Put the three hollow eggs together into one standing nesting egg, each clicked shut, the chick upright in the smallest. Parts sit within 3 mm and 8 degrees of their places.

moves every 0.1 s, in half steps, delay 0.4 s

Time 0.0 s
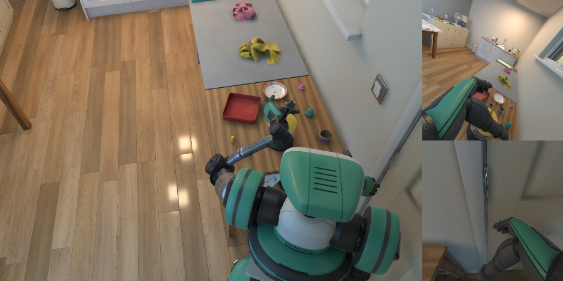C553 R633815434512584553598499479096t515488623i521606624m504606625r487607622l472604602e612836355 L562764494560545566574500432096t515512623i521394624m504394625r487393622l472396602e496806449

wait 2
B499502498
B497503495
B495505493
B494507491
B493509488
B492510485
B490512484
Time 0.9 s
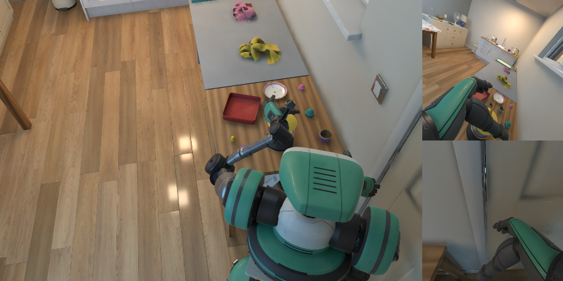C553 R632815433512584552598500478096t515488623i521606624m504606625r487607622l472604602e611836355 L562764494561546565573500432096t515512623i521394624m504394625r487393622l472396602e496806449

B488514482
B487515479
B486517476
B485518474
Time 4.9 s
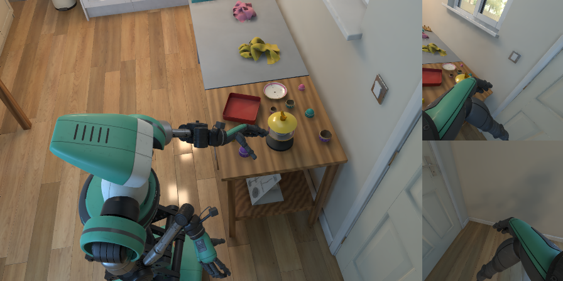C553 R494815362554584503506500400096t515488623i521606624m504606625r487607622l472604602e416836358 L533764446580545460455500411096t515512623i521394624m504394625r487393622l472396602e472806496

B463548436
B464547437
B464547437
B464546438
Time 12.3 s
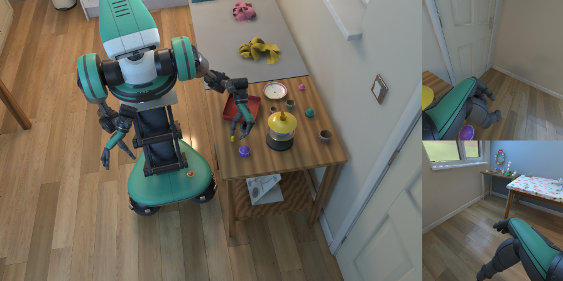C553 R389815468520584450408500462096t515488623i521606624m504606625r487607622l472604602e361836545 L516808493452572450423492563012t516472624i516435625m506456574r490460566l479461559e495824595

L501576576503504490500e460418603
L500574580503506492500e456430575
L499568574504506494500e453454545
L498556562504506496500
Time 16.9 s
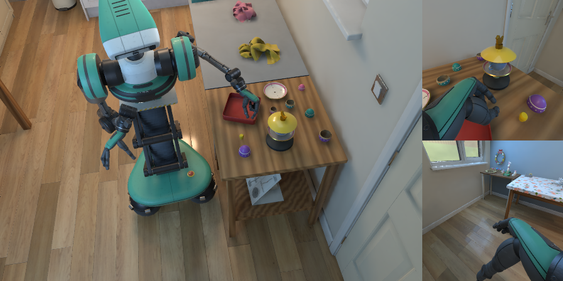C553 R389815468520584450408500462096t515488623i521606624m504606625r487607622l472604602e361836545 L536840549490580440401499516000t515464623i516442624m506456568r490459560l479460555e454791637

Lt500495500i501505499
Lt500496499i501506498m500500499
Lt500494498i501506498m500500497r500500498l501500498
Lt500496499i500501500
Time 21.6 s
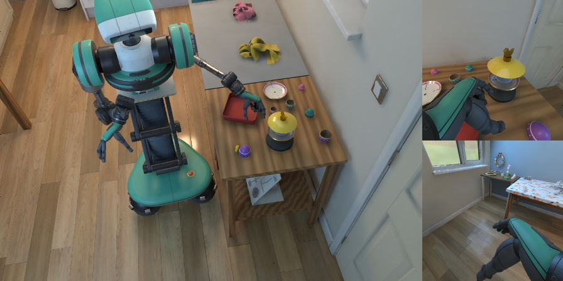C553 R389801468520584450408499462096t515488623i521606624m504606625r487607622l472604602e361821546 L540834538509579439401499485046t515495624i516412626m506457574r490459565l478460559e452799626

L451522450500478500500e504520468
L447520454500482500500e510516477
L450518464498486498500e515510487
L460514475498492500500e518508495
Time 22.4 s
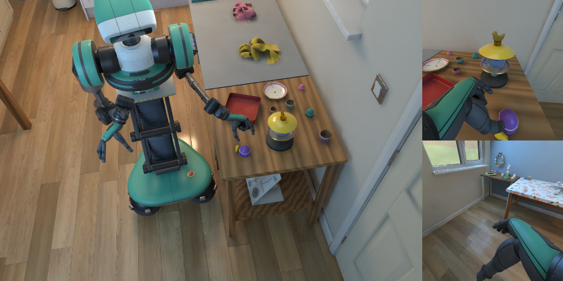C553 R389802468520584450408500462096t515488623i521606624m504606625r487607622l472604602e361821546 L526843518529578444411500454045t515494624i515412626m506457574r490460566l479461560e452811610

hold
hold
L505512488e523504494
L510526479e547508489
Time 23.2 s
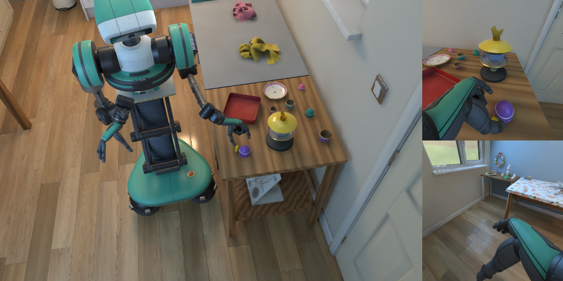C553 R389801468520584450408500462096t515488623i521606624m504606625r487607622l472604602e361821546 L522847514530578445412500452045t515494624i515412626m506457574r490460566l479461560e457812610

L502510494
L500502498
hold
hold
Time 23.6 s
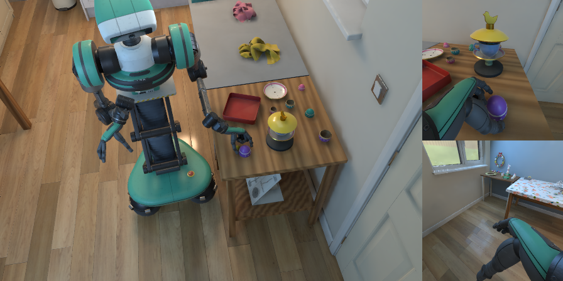C553 R389801468520584450408499462096t515488623i521606624m504606625r487607622l472604602e361821546 L526855509530578445413500451045t515494624i515412626m506457574r490460566l479461560e469814606

Lt500495500i500504500
hold
Lt500495500i500504500
Lt500496500i500504500
Lt500496500i500504500
Li500504500
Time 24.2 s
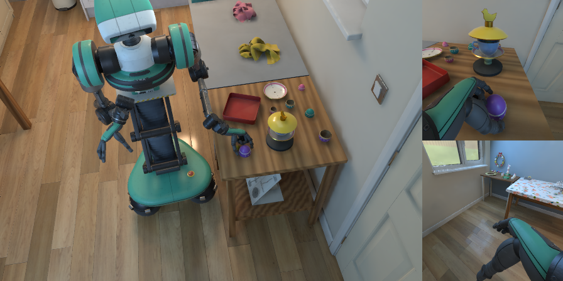C553 R389801468520584450408500462096t515488623i521606624m504606625r487607622l472604602e361821546 L526856508530578445413500451043t515493624i515413626m506457574r490460566l479461560e471814605

Lt500496500i500505500
Lt500498500i500503500
Lt501493499i501507499m500500498r500500498l500500498
Lt501488499i501511499m500500497r500500497
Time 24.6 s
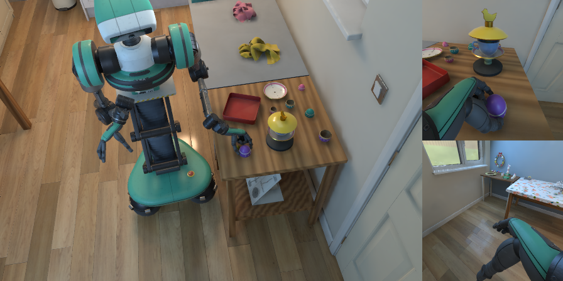C553 R389801468520584450408500462096t515488623i521606624m504606625r487607622l472604602e361821546 L526856508530578445413500452035t515488624i515418626m506457574r490460566l479461560e471814605

L502496498t501489499m500500497l501500497
L506490494500498500500t501487499i501512499m500500497r500500497e516500495
L517484487500494500500m500500497r500500497l501499497e523506482
L530484478500490500500i501512498m500500497e519512465
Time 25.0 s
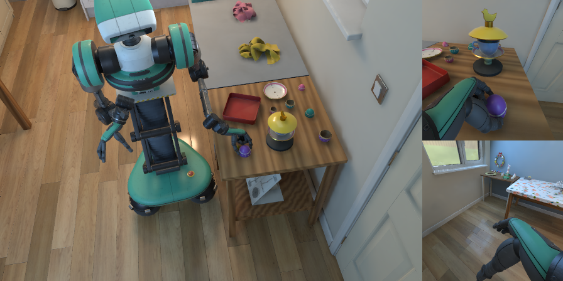C553 R389801468520584450408500462096t515488623i521606624m504606625r487607622l472604602e361821546 L526856508530578445413500452033t515487624i515420626m506457574r490460565l479461559e471814605

L540490471500486500500m500500497r500500497l500500498e514518449
L547496465500484498500t500488498i501512498m500500497l500500498
L544506467500486498500m500500497r500499497l500500498
L534510472500488500500
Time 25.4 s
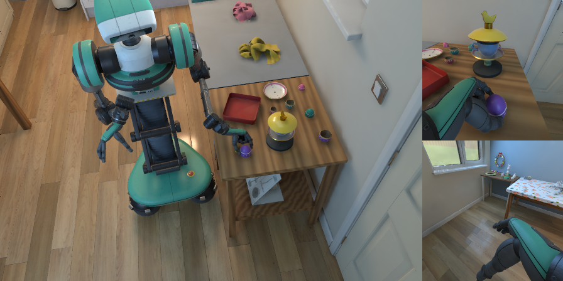C553 R389801468520584450408500462096t515488623i521606624m504606625r487607622l472604602e361821546 L527855507531578446413500450032t515486624i515421626m506457569r490460562l479461556e474814604

L523514484500490500500m500499498l500499498
L513512491m500499498r499499499
L506508496
hold
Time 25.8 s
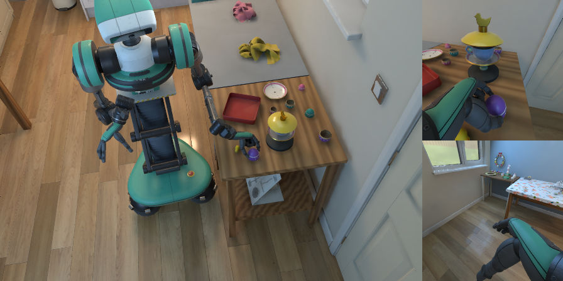C553 R389801468520584450408500462096t515488623i521606624m504606625r487607622l472604602e361821546 L536854501537578449419500442030t515485624i515422625m506456566r491460559l479460553e477818593

Lm500499499r500499499l500499499
hold
hold
L500504500t500494500i500506500
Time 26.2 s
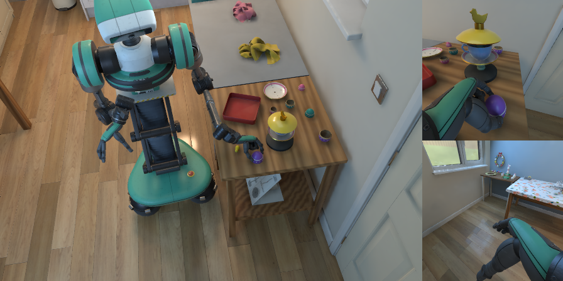C553 R389801468520584450408500462096t515488623i521606624m504606625r487607622l472604602e361821546 L540856498540578451422501438031t515485624i515422625m506456563r490459557l479459552e477819588

L500502500t500499500i500500501m500501500r500500501l500501501
Lt500501500i500499500
L500500500t500502500i500499500
L500488500t500502500i500498499
L498474500t500503500i500498500
L496460500508502503500t500502500i500498500m500500502r500501501l501500501
L494450502516506503500i500498500m500501506r500502504l501502503e519498493
L490448501526512506500r500501504l501501505e527496488
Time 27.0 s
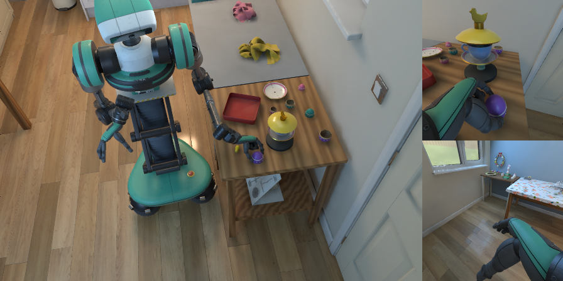C553 R389801468520584450408499462096t515488623i521606624m504606625r487607622l472604602e361821546 L540856498539578451422500438034t515487624i515420625m506455562r490458557l478459552e477819588

L488452503532514506500m500500506e529496482
L486460503536514507500m500500506r500500502l500500502
L486470501536514507500m500500505r500500502l500500502
L484478501535514509500r500500502
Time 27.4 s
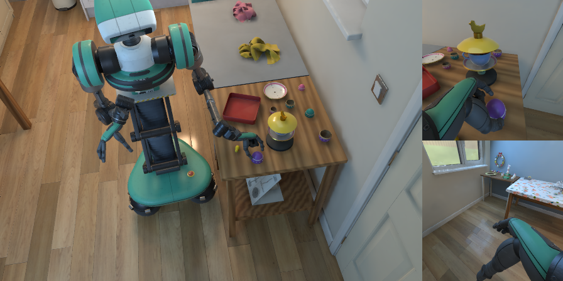C553 R389801468520584450408500462096t515488623i521606624m504606625r487607622l472604602e361821546 L539849498537581454420502439037t515490624i515418625m506456565r490459558l479460553e479819587

L484484501536514507500r500500502l500500502
L484490503536516507500m500500501r500500502l500500502e512498473
L486494503536516507500r500500502e498502472
L484498503535514509500e486504469
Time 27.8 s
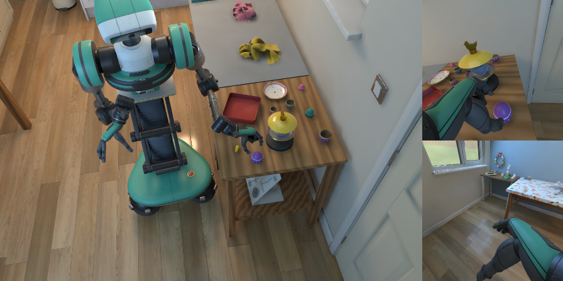C553 R389801468520584450408500462096t515488623i521606624m504606625r487607622l472604602e361821546 L536841500530591472415512449038t515490624i515417625m506457573r490459562l479461557e484818583

L484500501536514507500e484504467
L484502501536514507500e482504469
L484506501536514507500e482504471
L484508501533514508500t500499500e484504473
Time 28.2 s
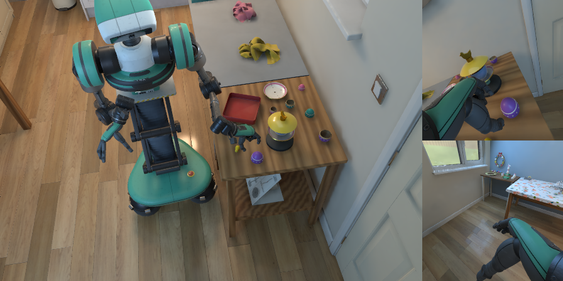C553 R389801468520584450408499462096t515488623i521606624m504606625r487607622l472604602e361821546 L533839501523597493409519463038t515490624i515417625m506457574r490459565l478461559e486818577

L482510503535514509500e490502477
L482510503536516507500e484502477
L482512501536516507500e476502478
L482514501534514506500e470504478
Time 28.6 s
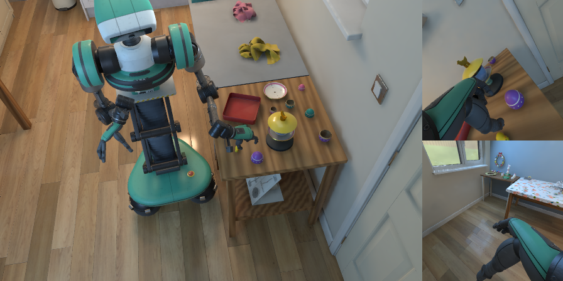C553 R389801468520584450408500462096t515488623i521606624m504606625r487607622l472604602e361821546 L529839502518597516405522477038t515490624i515417625m506457574r490459565l478461560e483819571

L482516503534514506500e473504480
L482518503536514507500e477502482
L482518503536516507500e479500482
L482520503536514507500e481500485
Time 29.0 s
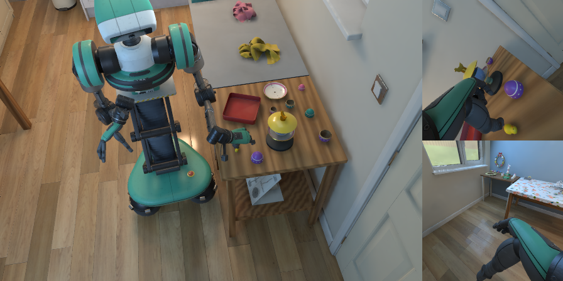C553 R389801468520584450408499462096t515488623i521606624m504606625r487607622l472604602e361821546 L525841503516591538402520493037t515489624i515417625m506457574r490459565l478461560e479819566

L482522503533514508500e483500487
L482522503533514508500e485500487
L482522505534514506500e487500491
L484522505530512504500e491500491
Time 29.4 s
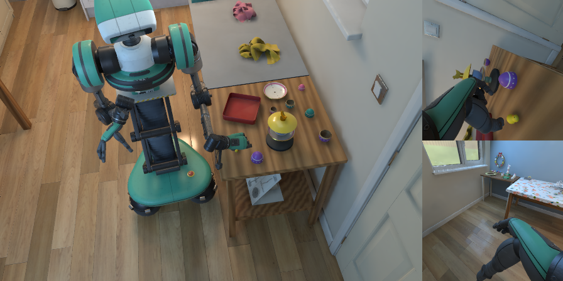C553 R389801468520584450408499462096t515488623i521606624m504606625r487607622l472604602e361821546 L522844505516580558401515508037t515489624i515417625m506457574r490459565l478461560e474819562

L486518503524510506500e492498493
L492512501516508503500
L494506502508504503500
L498502502504502500500
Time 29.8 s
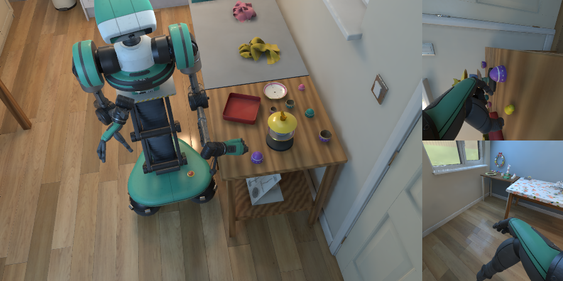C553 R389801468520584450408499462096t515488623i521606624m504606625r487607622l472604602e361821546 L518848506519564574402506520037t515489624i515417625m506457574r490459565l478461560e471819559

hold
L500500500500500500500
hold
L500500500t500497500i500503500
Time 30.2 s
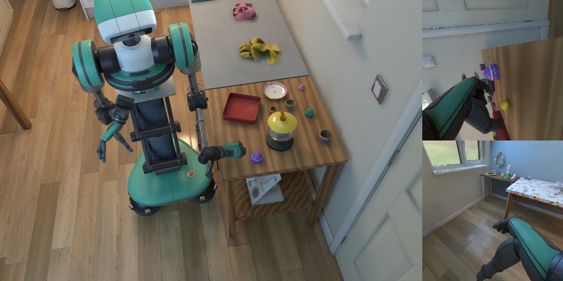C553 R389801468520584450408500462096t515488623i521606624m504606625r487607622l472604602e361821546 L516851507522555581403501526037t515489624i515417625m506457574r490459565l478461560e470819558

L502504502t500492500i500509500
L502508504t500488500i500512500
L502510504t500489500i500512500
L502510504t500492500i500504500
L502512506t500498500i500503500
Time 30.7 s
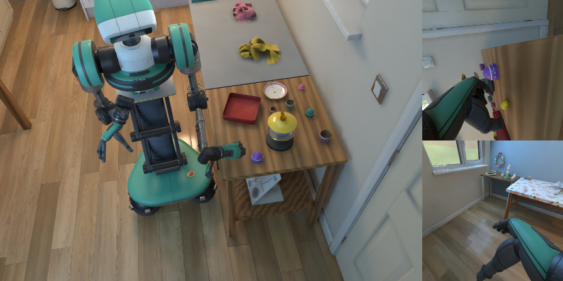C553 R389801468520584450408500462096t515488623i521606624m504606625r487607622l472604602e361821546 L516851507522554581403500526035t516488624i515419625m506457574r490459565l478461560e470819558

L502512506i499500500
L502510504t500498499i500505499m500500499l501500499
L502510502t500498500i500502500m499500500l501500500
L500512502t500497500i501503500m500500499
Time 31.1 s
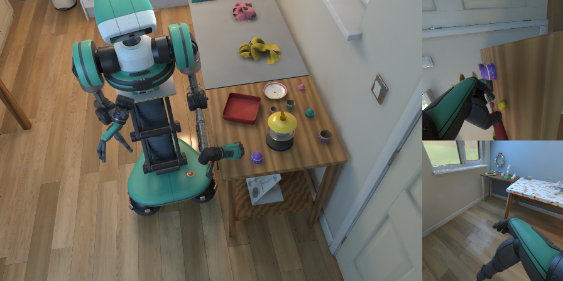C553 R389801468520584450408500462096t515488623i521606624m504606625r487607622l472604602e361821546 L516853508522554581403500526017t516476624i515430625m506457574r490459565l478461560e470819558

L500512504t500502501i500498501m500500501
L500510502t499501500i499499500
L500510502t499500500
L500508500
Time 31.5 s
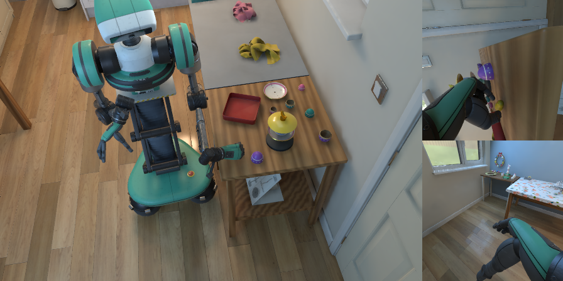C553 R389801468520584450408500462096t515488623i521606624m504606625r487607622l472604602e361821546 L517855509522554581403500526014t516474624i515433625m506457574r490459565l479461559e470819559

L500508500
hold
hold
hold
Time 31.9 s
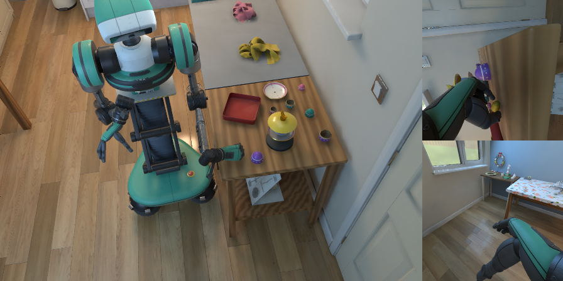C553 R389801468520584450408500462096t515488623i521606624m504606625r487607622l472604602e361821546 L517858509522554581403500526015t515475624i515432625m506457574r490459565l479461559e470819559

Lt500496500i500504500
Lt500495500i500505500
hold
Lt500496500i500505500
Lt500496500i501505500
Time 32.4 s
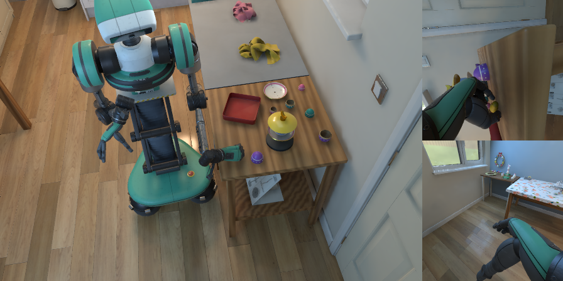C553 R389801468520584450408500462096t515488623i521606624m504606625r487607622l472604602e361821546 L517859509522554581403500526015t515474624i515432625m506457574r490459565l479461559e469819559

Lt500498500i500503500
Lt501496499i501504499m500500499l500500499
Lm500500497r500500498l500500498
L502496502498500500500t501494499i501506499r500500497l500500497
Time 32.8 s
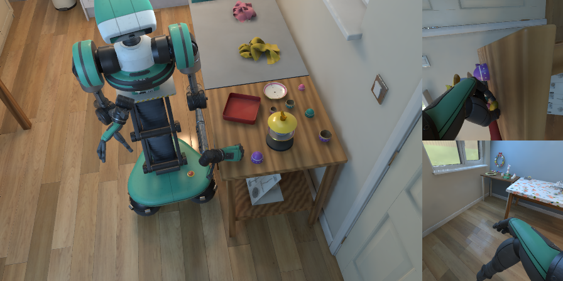C553 R389801468520584450408500462096t515488623i521606624m504606625r487607622l472604602e361821546 L517859509522554581403500526007t515469624i515437626m506457574r490459565l479461559e469819559

L506488504494498500500t500494499m500500497
L510480507488496497500m500500497r500500497l500499498
L519472511478494494500m500500497
L525470518470492494500
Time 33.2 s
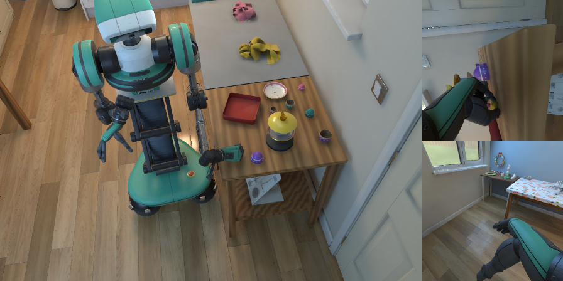C553 R389801468520584450408500462096t515488623i521606624m504606625r487607622l472604602e361821546 L517858509522554581403500526006t515468624i516438626m506457573r490459564l479461558e469819559

L529474520467490492500
L527480520465488491500
L523484520465490491500
L519486519465490491500
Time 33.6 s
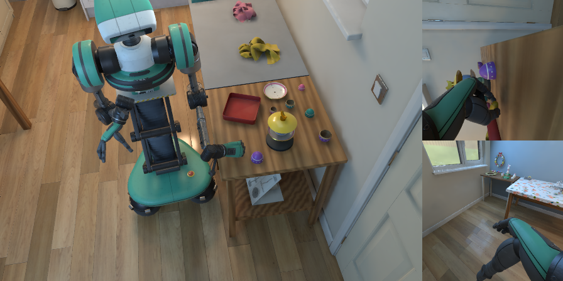C553 R389801468520584450408500462096t515488623i521606624m504606625r487607622l472604602e361821546 L519854510521563575403506523005t515468625i516439626m506456569r490459561l479460556e470820562

L517488517463488491500
L517488517463488491500
L517490519465488491500
L518490523465488491500
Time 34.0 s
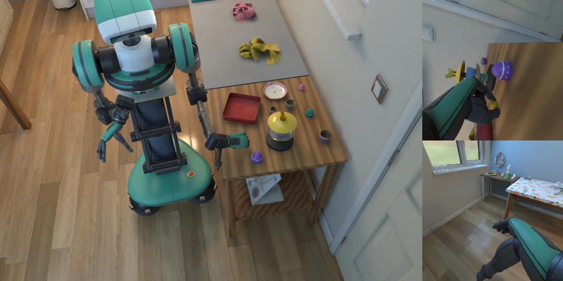C553 R389801468520584450408500462096t515488623i521606624m504606625r487607622l472604602e361821546 L524851514520579558402516513005t515468625i516439626m506456569r490459561l479460556e469821570

L520490526465486491500e499496546
L520490526465486491500e520492554
L524490528467486492500e534488559
L526492534467484492500e538484563
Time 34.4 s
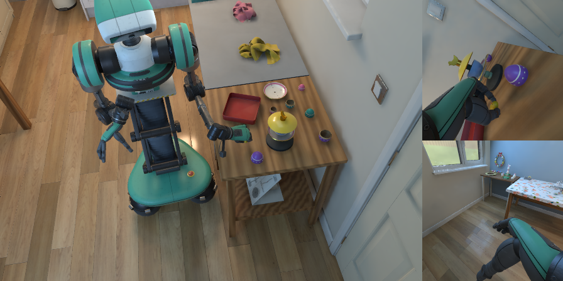C553 R389801468520584450408500462096t515488623i521606624m504606625r487607622l472604602e361821546 L528849517521590538403523499005t515468625i516439626m506456569r490459561l479460556e466821578

L529490540466482494500e535480565
L535488549466480494500e527476564
L540486559468478496500e517472567
L547486572468478496500e509466573
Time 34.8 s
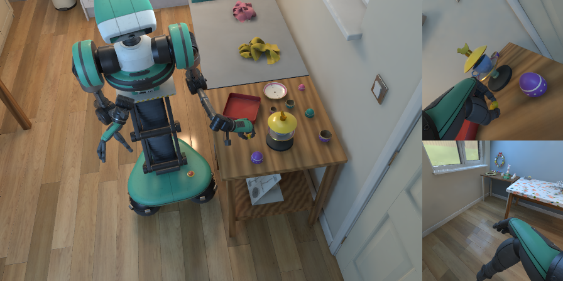C553 R389801468520584450408500462096t515488623i521606624m504606625r487607622l472604602e361821546 L533848522524596516405527483005t515468625i516439626m506456569r490459561l479460556e469820589

L552486584468480494500e496458582
L554486592467484492500e491446592
L549488594465486491500e489432597
L544492591465486491500e484428589
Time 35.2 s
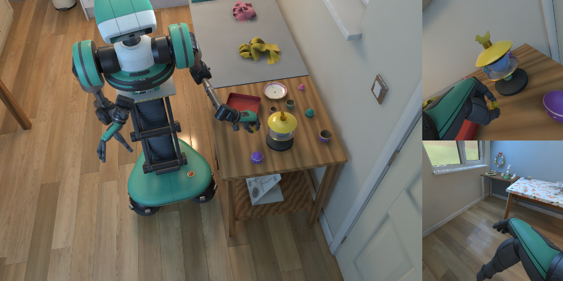C553 R389801468520584450408500462096t515488623i521606624m504606625r487607622l472604602e361821546 L540845532527596497410524463005t515468625i516439626m506456569r490459561l479460556e474815602

L538496587465486491500e477430575
L532502583465484491500t501495498i500505498l500500499e462444555
L530506578465484491500e447460536
L529510576466486494500e442474522
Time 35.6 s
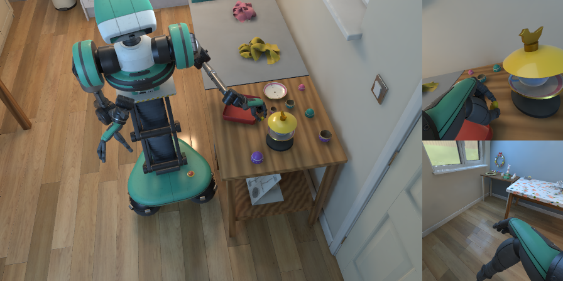C553 R389801468520584450408500462096t515488623i521606624m504606625r487607622l472604602e361821546 L551843549534591477416518448005t515468625i516439626m506456569r490459561l479460556e473804621

L525514570472488494500e451482513
L520514558480490495500
L515510537486494497500
L508510523492496499500
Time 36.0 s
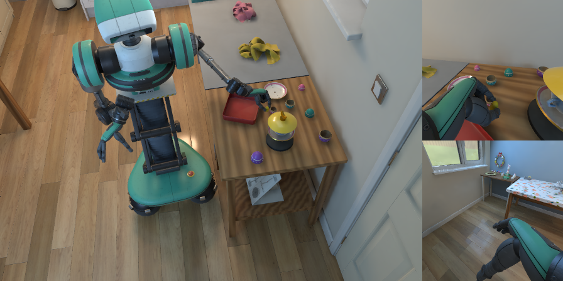C553 R389801468520584450408500462096t515488623i521606624m504606625r487607622l472604602e361821546 L558843565542581459423507436006t515468624i515439626m506456569r490459561l478460555e466792633

hold
hold
L500500500
hold
